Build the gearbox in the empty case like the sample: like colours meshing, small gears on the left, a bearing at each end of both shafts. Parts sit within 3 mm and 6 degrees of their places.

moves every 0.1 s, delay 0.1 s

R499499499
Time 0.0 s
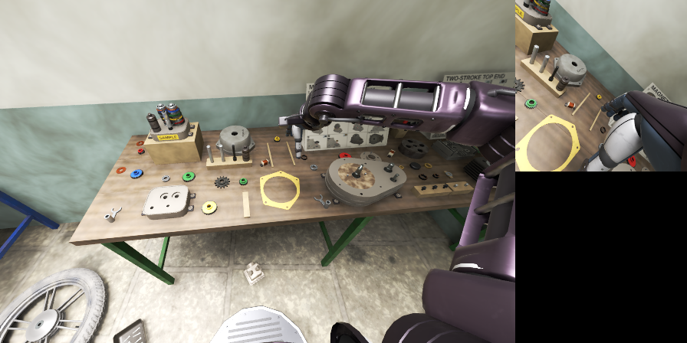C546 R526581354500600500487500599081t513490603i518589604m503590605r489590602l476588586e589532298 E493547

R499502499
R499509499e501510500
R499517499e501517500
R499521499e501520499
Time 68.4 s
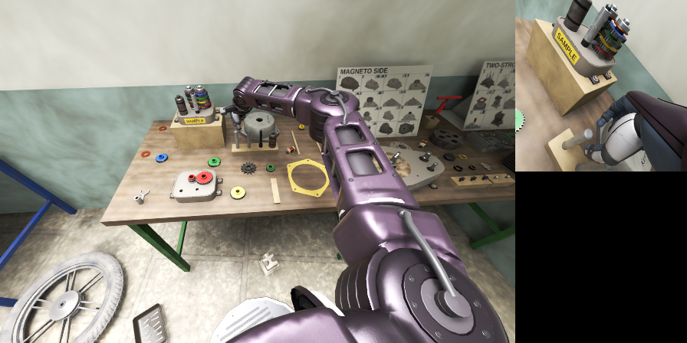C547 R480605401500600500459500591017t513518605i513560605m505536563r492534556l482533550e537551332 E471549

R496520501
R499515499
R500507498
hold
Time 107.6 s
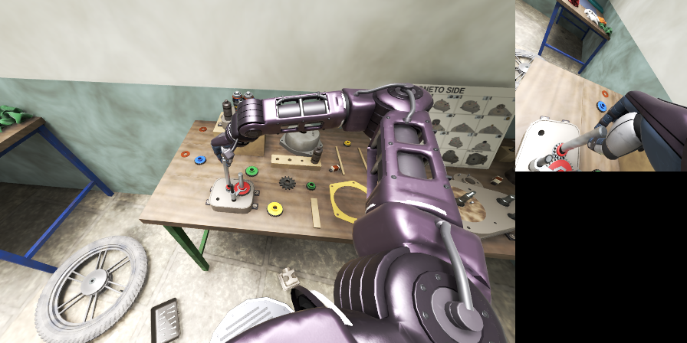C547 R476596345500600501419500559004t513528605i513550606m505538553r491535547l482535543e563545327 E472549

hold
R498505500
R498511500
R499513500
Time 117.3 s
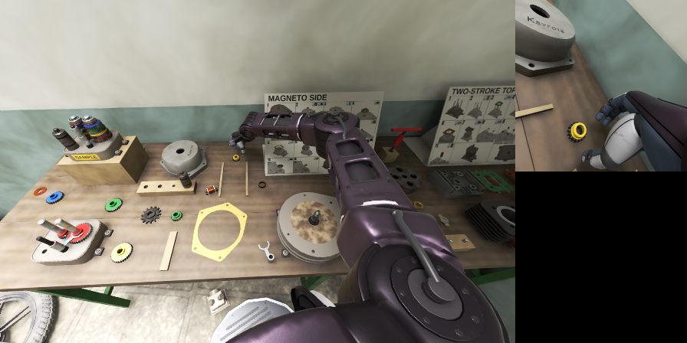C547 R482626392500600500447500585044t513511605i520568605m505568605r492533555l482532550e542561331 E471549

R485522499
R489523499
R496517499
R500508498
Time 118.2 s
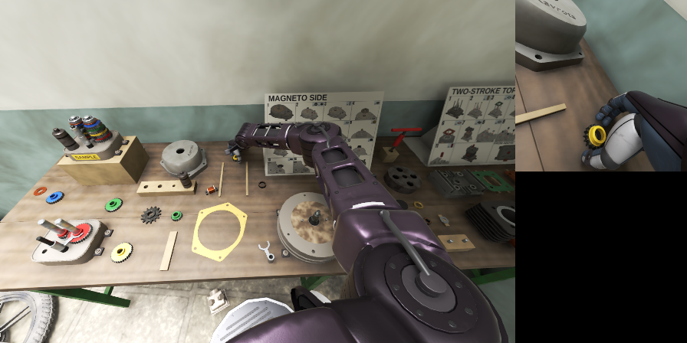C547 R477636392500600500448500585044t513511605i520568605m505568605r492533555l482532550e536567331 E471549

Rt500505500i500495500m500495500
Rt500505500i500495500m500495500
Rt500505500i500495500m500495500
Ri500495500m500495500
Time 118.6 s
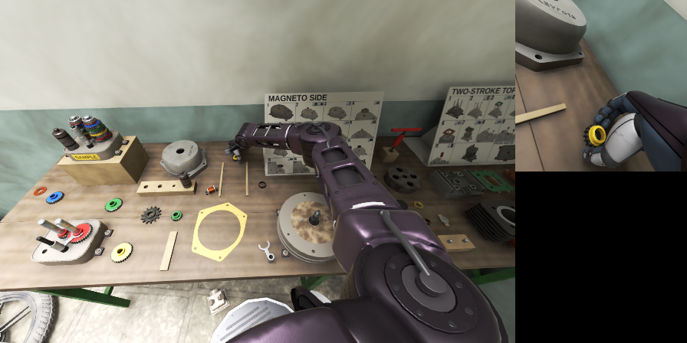C547 R477636392500600500448500586033t513516605i520562605m505561605r492533555l482532550e536567331 E471549

Rt500505500i500494500m500495500
Rt500506500i500494500m500495500
Ri500494500m500495500
Rt500502500i500498500m500499500
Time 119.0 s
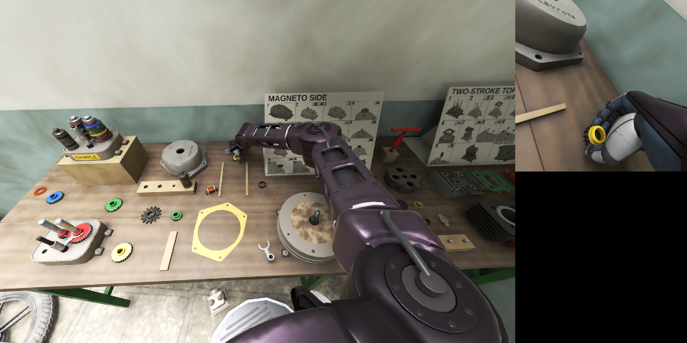C547 R477636392500600500448500586025t513518605i520555606m505556605r492533555l482532550e536567331 E471549

Rt501513497i499495498m500496498
Rt502523493i498491497m499492496r500500498l501501498
R499497499t503530489i498487495m499488494
R497478497t503528490r500500497
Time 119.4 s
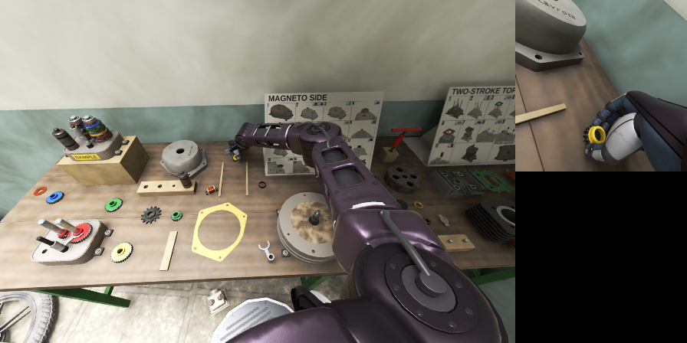C547 R477636392500600500448500586022t513521605i520555605m505555605r492533554l482533549e536567331 E471549

R494457493501499500500i498485495m500487495l500500498e512474504
R484450481501494500500t502527490r500500498e511471504
R475457469500490500500r500500498l500500498e507476502
R467463463499487500500e500478501
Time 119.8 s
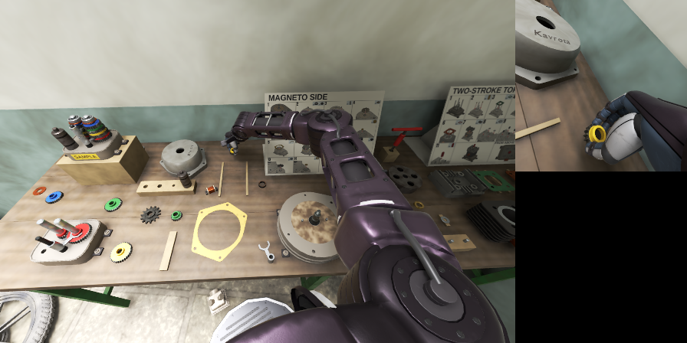C547 R473621387500600501444499583021t513521605i520554605m505555605r492533552l482533546e540557332 E471549

R465466461499487500500r500500498l500501498
R465468461500487500500
R466467461500487500500
R466467461500486500500r500501498l500501498
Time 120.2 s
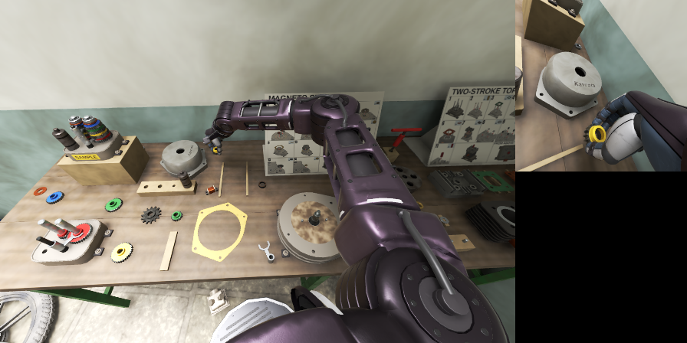C547 R460608372500600501430500571021t512521605i520554605m505555605r492533550l482534544e538550332 E471549

R469470463499487500500
R479480475
R492491490500497500500
R499498498r500501499
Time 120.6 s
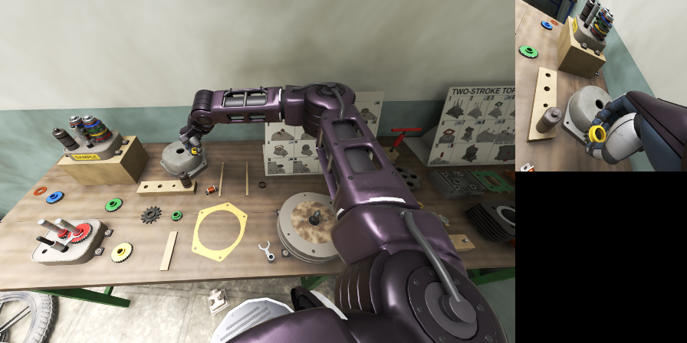C547 R449598361500600500421500561021t512521605i520554605m505555605r492534548l482535543e534546332 E471549

hold
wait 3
R499500498
hold
hold
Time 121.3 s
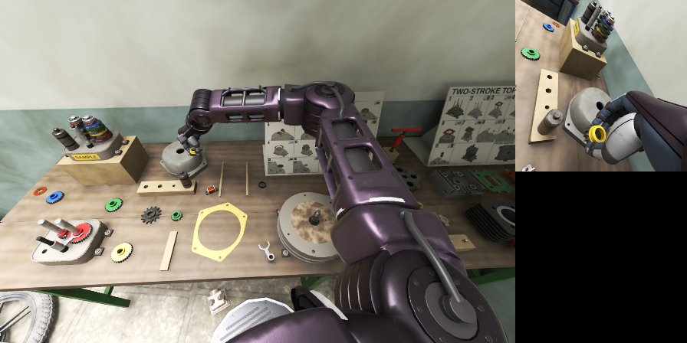C547 R449598360500600500420500560021t512521605i520554605m505555605r492535547l482535543e534546332 E471549

hold
B499503500
B497513500
B494526500
R496498496 B491539500
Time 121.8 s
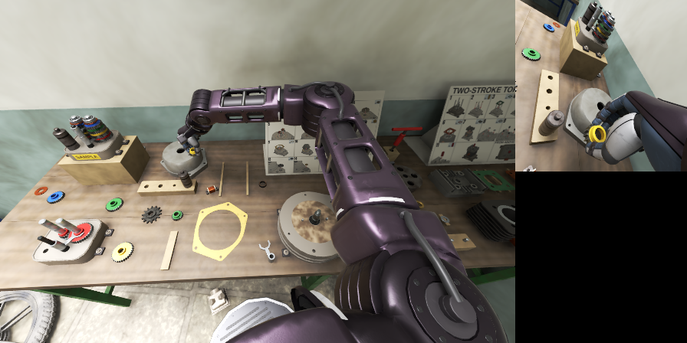C547 R449598360500600500420500560021t512521605i520554605m505555605r492535547l482535543e530546330 E471549

B489549500
B487556500
B486560499
B487559499
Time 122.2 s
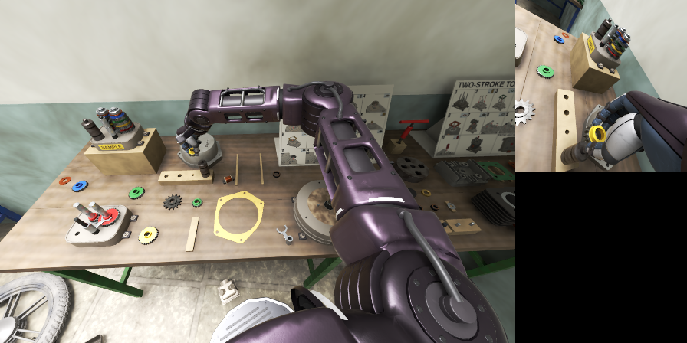C547 R449598360500600500420500560021t512521605i520554605m505555605r492535547l482535543e531546330 E471549

B488555500
B489548500
B491539500
B494527500
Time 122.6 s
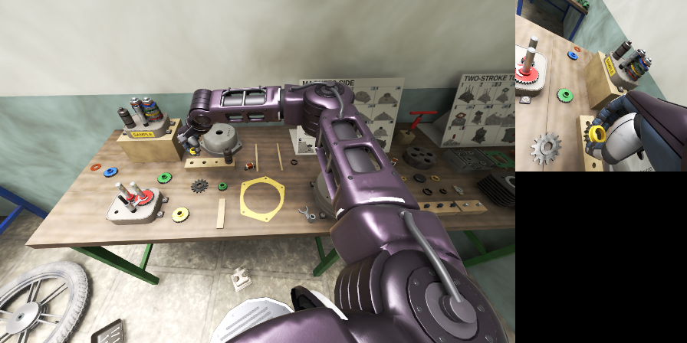C547 R450598361500600500420500560021t512521605i520554605m505555605r492535547l482535543e533546331 E472549

B497514500
B499508500
B502514500
B504528499
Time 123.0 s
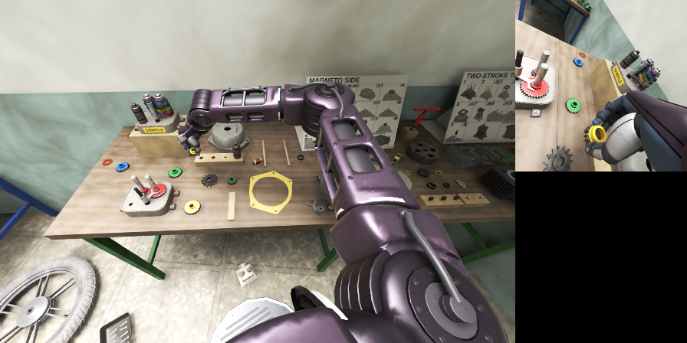C547 R449598361500600500420500560021t512521605i520554605m505555605r492535547l482535543e532546332 E472549

R494499496500500500500 B505543499
B506553500
B507558500
B507557499
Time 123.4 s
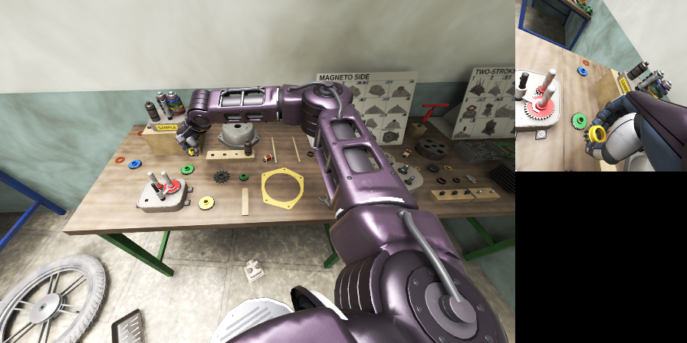C547 R448598360500600500420500560021t512521605i520554605m505555605r492535547l482535543e530546331 E471549

B506553499
B506547499
B504536500
B503521500
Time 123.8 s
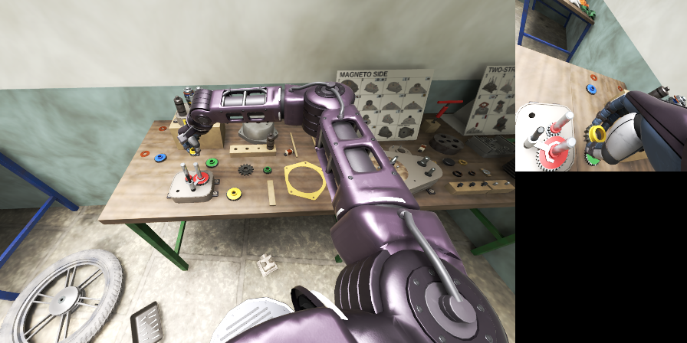C547 R450598361500600500420500560021t512521605i520554605m505555605r492535547l482535543e533546332 E472549

hold
hold
hold
hold
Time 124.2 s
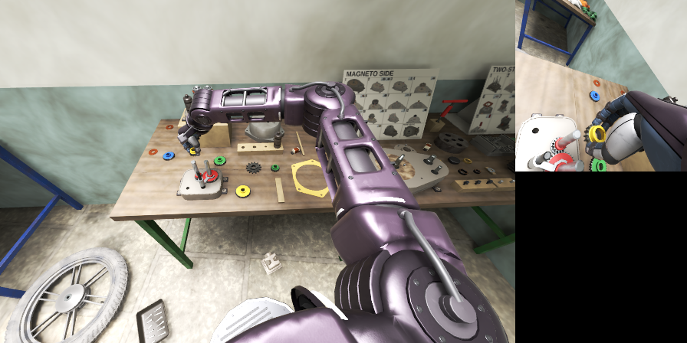C547 R449598360499600500420500561021t512521605i520554605m505555605r492535547l482535543e534546332 E471549

hold
hold
hold
hold
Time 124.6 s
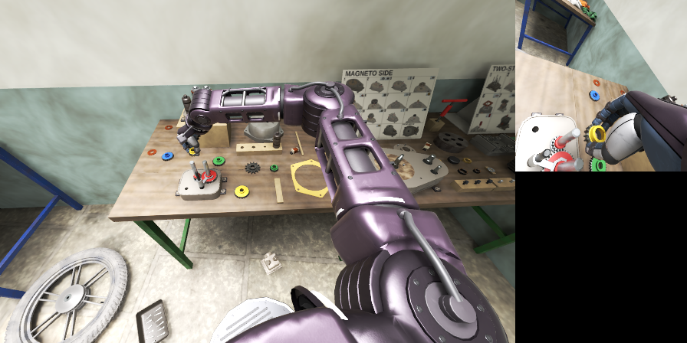C547 R449598360500600500420500560021t512521605i520554605m505555605r492535547l482535543e534546332 E472549

R494507495
R488514491501500500500
R488516492
R493513495
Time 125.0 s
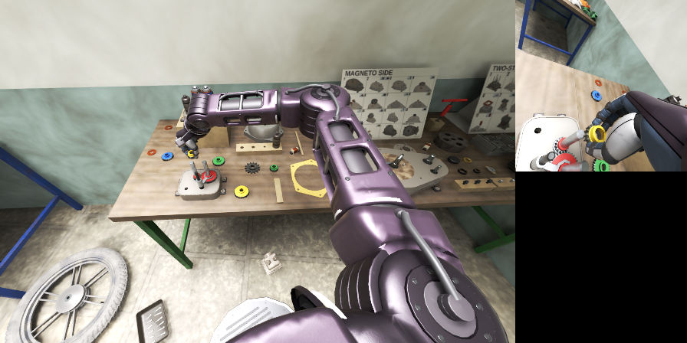C547 R446601359500600500420499560021t512521605i520554605m505555605r492535547l482535543e531549332 E471549

R498509498
R500507499
R500507499
R500507498
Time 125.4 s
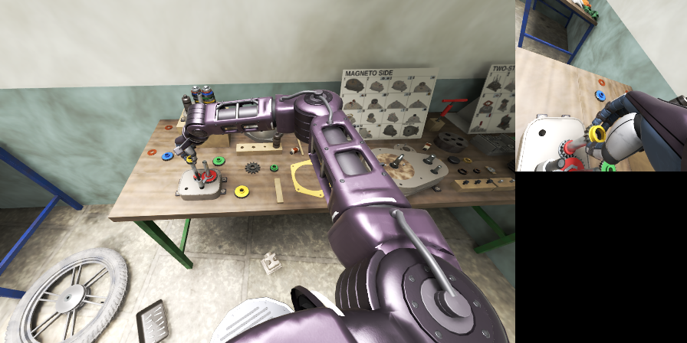C547 R445605358499600500420499560021t512521605i520554605m505555605r492535547l482535543e530551332 E471549

R499504498
hold
hold
R500499499
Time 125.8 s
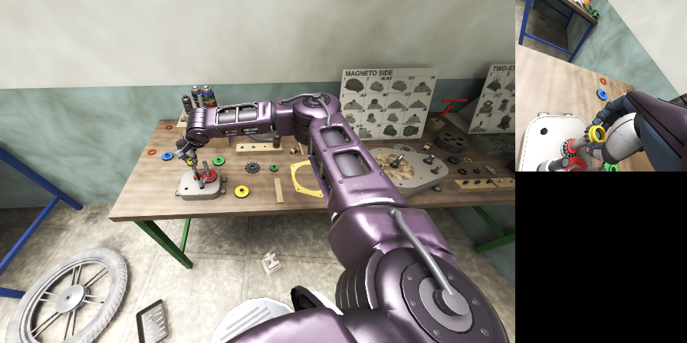C547 R445607358499600500420499560021t512521605i520554605m505555605r492535547l482535543e530552332 E471549

Rt504527490i497484495m500486494r499501500
hold
hold
R501499499
hold
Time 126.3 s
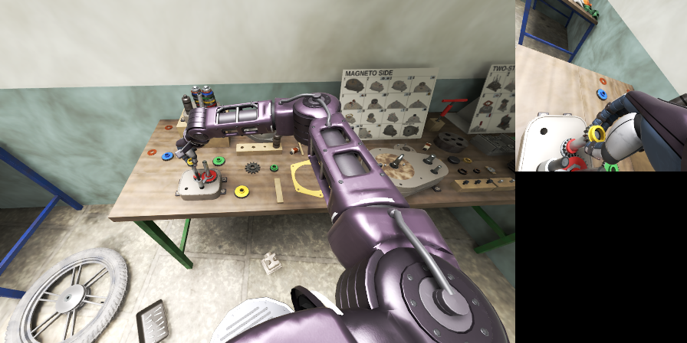C547 R446607358499600500420499560021t514521605i519554606m506554605r491536547l482535543e530552332 E471549

hold
hold
R499507499
R499515499
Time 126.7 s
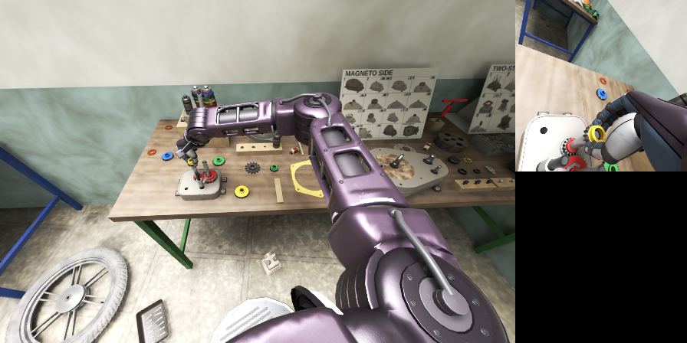C547 R446608358499600500420499560021t514521605i519554606m506554605r491536547l482535543e530552332 E471549

R500521499
R500522498t501528490m499487495
R500522498
R499521499e496509499
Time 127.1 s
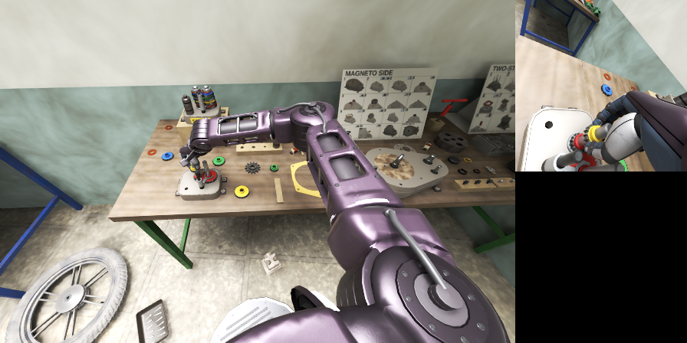C547 R446617358499600500420499560021t513521605i519554606m505554605r491536547l482535543e529557332 E471549

R499517499
R499511499
R500505499
R500501499
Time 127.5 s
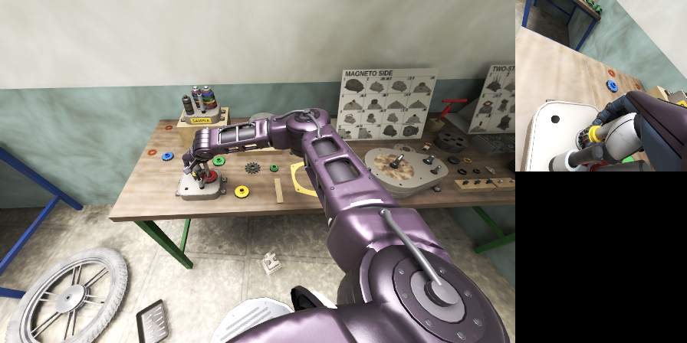C547 R445622358499600501420499560021t513521605i519554606m505554605r491536547l482535543e528560332 E471549

hold
R500501499
hold
Rt500514496i499492497m500493497
Rt500499500i500499500m500499500
Rt500498500i500502500m500502500
Rt500496500i500504500m500504500
Rt500492500i500511500m500511500r500500501l500500501
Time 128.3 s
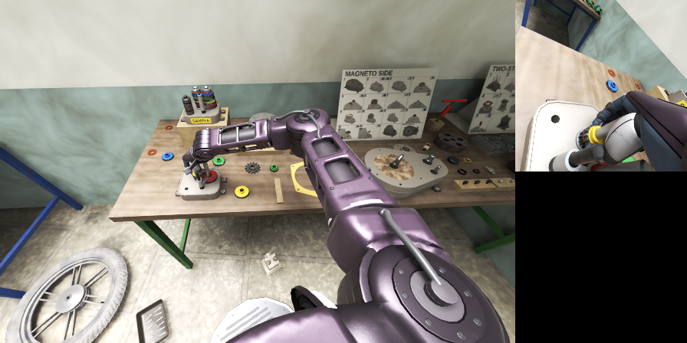C547 R445623358499600500420499560026t513518605i519556606m505556606r491536547l482535543e528560332 E471549

Rt500493499i500511499r501497503l501498502
Rt500497500i500506500m500506500r500498505l501498504
Rt500501500r500499503l500499503
R500496499t500502500i500499500r500500502l500500502
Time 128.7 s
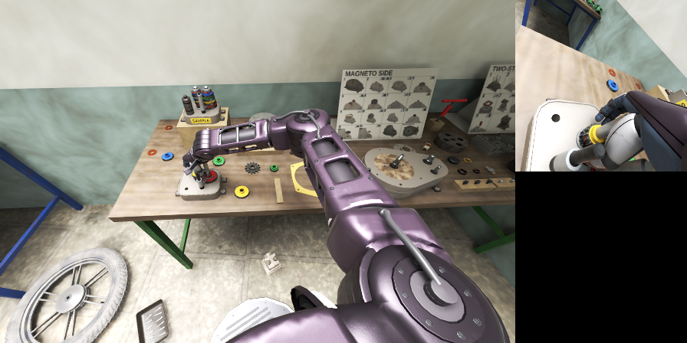C547 R445623358499600500420499560040t513513605i519566606m505565606r491534551l482533546e528560332 E471549

R500490499m500499500r500500502l500500504
R500478499
R500465499r500500502
R499456498r500500502
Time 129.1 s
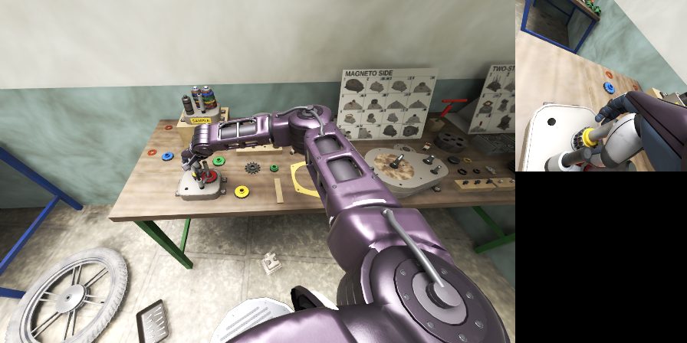C547 R446615358499600501420499560038t513514605i519565605m505564606r492534553l482533550e530556332 E471549

R499453498
R500462498r500500502e502477500
R500481499
hold
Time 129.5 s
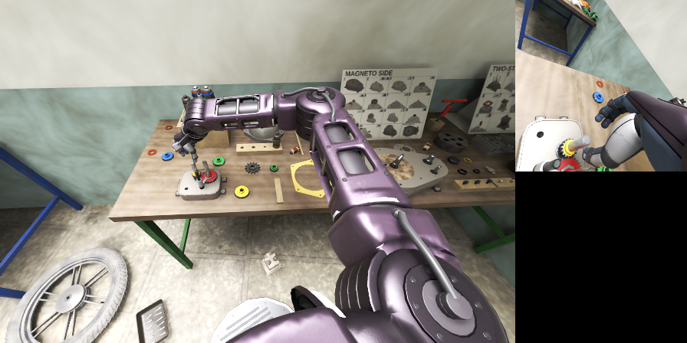C547 R446600358499600501420499560038t513514604i519565605m505564606r492533555l482533550e531547332 E471549

hold
hold
hold
R516499486t500488500i500511500m500512500
R533500475t500485500i500515500m500516500
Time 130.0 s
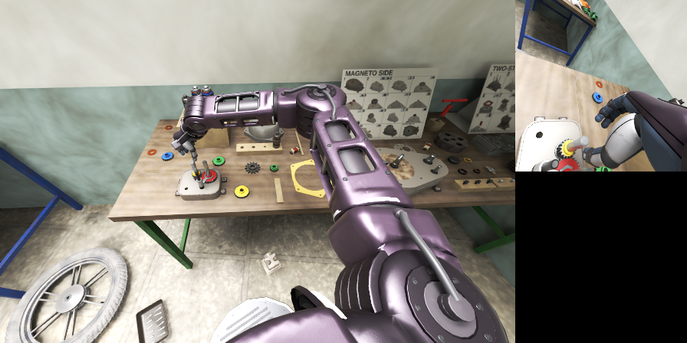C547 R446600358499600500420499560038t513514604i519565605m505564606r492534556l482533550e533547332 E471549

R544502473t500486500
R546506478
R547512487
R548516494
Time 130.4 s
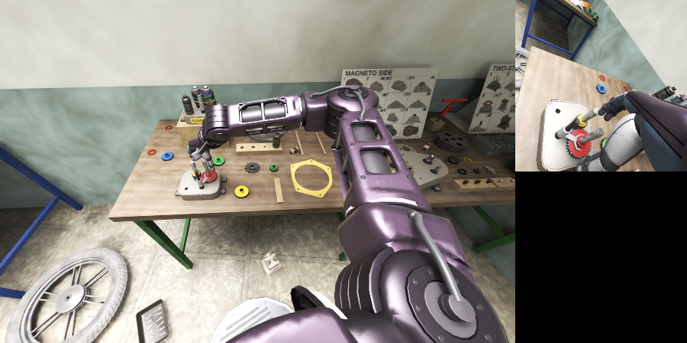C547 R463602349499600501420499560068t513499605i519579606m505580606r492534556l482533550e552549330 E471549

R549519498499500499500e546506485
R547521499e541505484
R538527500
R526534500
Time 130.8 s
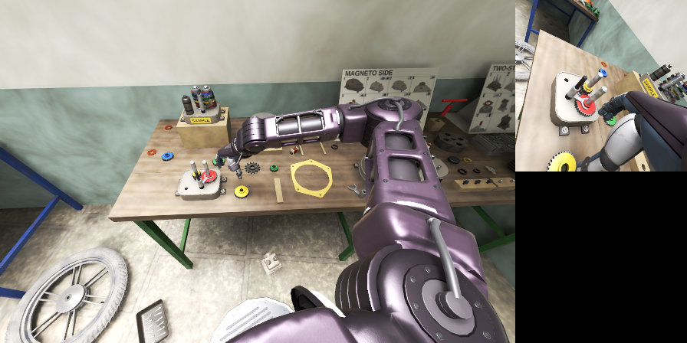C547 R483610348499600500420499561069t513498605i519580605m505580606r492534556l482533550e568552324 E471549

R514539499
R505539499
R500526499
hold
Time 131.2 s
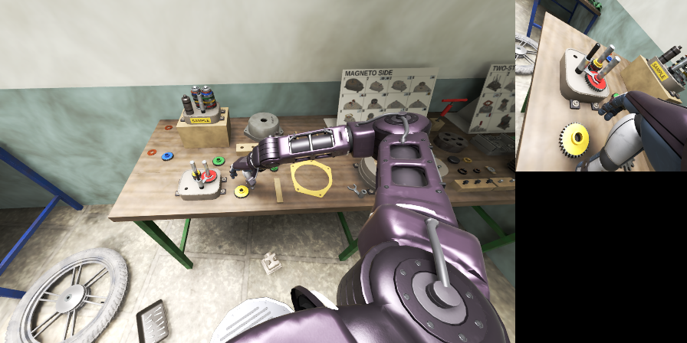C547 R488625348500600500420500560069t513498605i519580605m505580606r492534556l482533550e569559323 E471549

R499500499
hold
hold
R495511499500499500500
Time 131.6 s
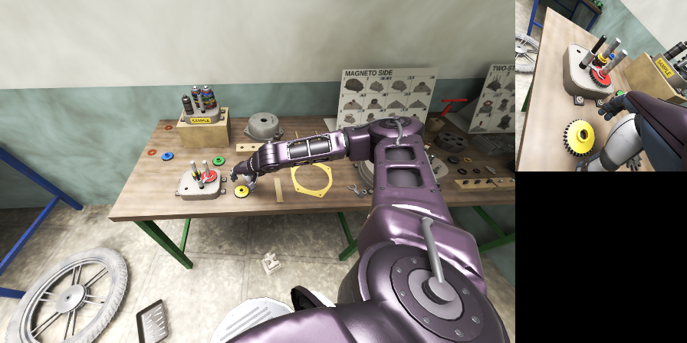C547 R488626348500600500420500561069t513498605i519580605m505580606r492534556l482533550e569559323 E471549

R491522499500498500500
R493526499
R496520499
R499512499
